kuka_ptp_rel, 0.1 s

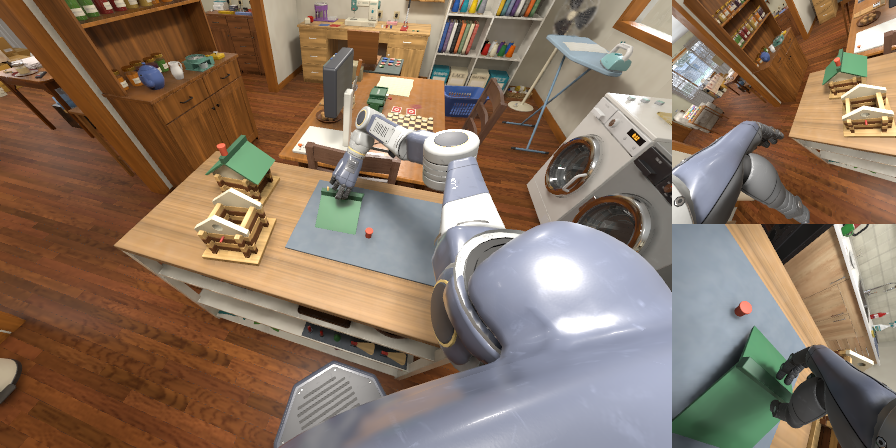R joints 35 85 -105 26 130 -91 -155, 601 -330 107, 37 12 -92, -69 70 -19, 29, tips 15 24 125, 24 69 125, 6 69 125, -10 40 66, -21 40 59. L joints 62 95 -42 97 79 -107 30, 465 305 427, 0 0 -100, -100 0 0, 96, tips 15 12 123, 21 -106 124, 4 -106 125, -13 -107 122, -28 -104 102. Torso joints 631. Base. Head -28 51. Camera 101 -36 646, 55 -30 -78, -47 -88 0

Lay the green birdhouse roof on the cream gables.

R: PTP_REL {A1 -0.47, A2 -0.45, A3 0.09, A4 -0.81, A5 -0.18, A6 0.05, A7 -0.36}
R: GRIP(29.4)
